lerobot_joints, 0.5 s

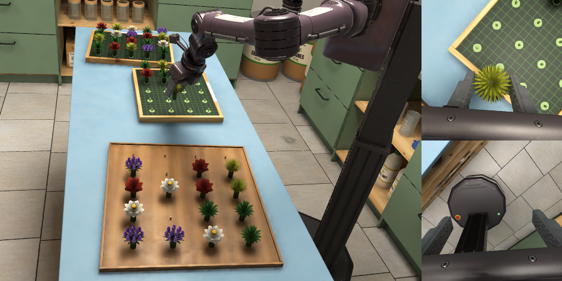R joints 148 26 -146 143 -39 16 -172, 308 -155 205, 0 0 -100, 0 -100 0, 110. L joints 89 72 -106 111 -50 -15 107, 509 295 120, 40 -12 -91, -29 -96 0, 45. Torso joints 849. Base. Camera -7 1368 780, 27 -77 -57, -90 -42 14
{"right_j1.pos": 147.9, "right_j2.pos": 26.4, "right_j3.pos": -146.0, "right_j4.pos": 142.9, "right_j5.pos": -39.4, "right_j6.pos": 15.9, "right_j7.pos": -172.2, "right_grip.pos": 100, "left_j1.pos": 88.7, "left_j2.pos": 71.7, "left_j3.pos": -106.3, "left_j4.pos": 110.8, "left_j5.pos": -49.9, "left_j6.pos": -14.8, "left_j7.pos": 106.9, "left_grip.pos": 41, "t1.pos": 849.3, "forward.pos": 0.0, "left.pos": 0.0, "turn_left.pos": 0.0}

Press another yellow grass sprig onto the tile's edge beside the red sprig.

{"right_j1.pos": 147.8, "right_j2.pos": 26.4, "right_j3.pos": -146.0, "right_j4.pos": 143.0, "right_j5.pos": -39.4, "right_j6.pos": 15.7, "right_j7.pos": -172.1, "right_grip.pos": 100, "left_j1.pos": 87.5, "left_j2.pos": 48.7, "left_j3.pos": -103.7, "left_j4.pos": 89.4, "left_j5.pos": -51.7, "left_j6.pos": -12.4, "left_j7.pos": 112.9, "left_grip.pos": 29, "t1.pos": 850.4, "forward.pos": 0.2, "left.pos": 0.0, "turn_left.pos": 0.0}
